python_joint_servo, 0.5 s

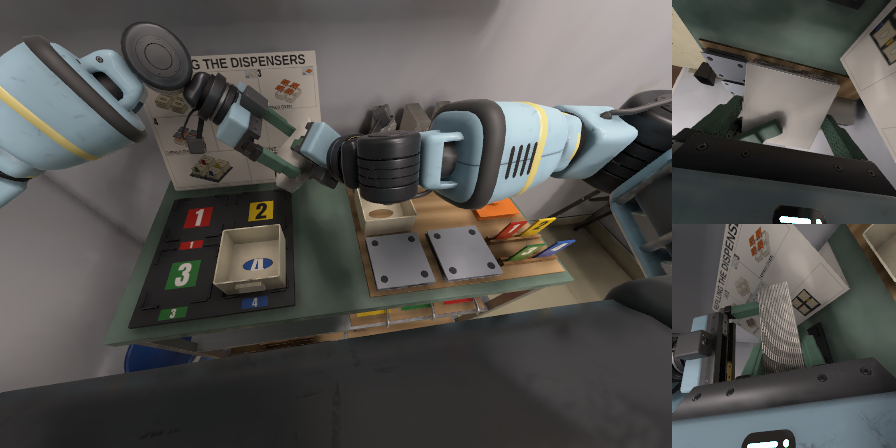R joints 116 32 -92 125 -152 65 131, 539 -5 1035, 78 44 -45, -1 -70 -71, 38. L joints 113 32 -77 89 113 -65 142, 552 24 1035, -1 -70 -71, 100 -1 0, 110. Torso joints 407. Base. Head -8 55. Camera 185 -10 1302, 57 -8 -82, -14 -99 0
right.servo_j([2.033, 0.567, -1.605, 2.176, -2.660, 1.130, 2.285])
right.gripper.move(0.038)
left.servo_j([1.967, 0.560, -1.341, 1.551, 1.969, -1.126, 2.474])
left.gripper.move(0.110)
torso.move(0.407)
base.move(0.000, 0.000, 0.000)
head.move(-0.138, 0.958)

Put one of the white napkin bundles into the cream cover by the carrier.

right.servo_j([2.032, 0.567, -1.605, 2.176, -2.661, 1.130, 2.285])
right.gripper.move(0.034)
left.gripper.move(0.078)
